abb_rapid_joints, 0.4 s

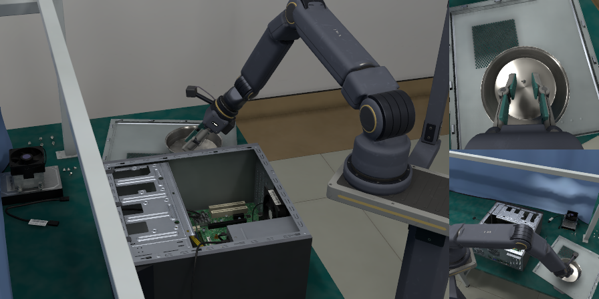R joints 38 71 9 82 76 23 53, 648 -203 35, 58 21 -79, 35 -94 0, 29. Camera -169 1217 1068, 38 -75 -54, -88 -47 3
MoveAbsJ [38.1,70.6,9.5,81.6,75.8,22.9,52.7], vmax, fine, tool0;
g_MoveTo 29.5;

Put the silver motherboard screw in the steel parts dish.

MoveAbsJ [40.8,65.7,11.0,86.8,76.9,23.5,50.2], vmax, fine, tool0;
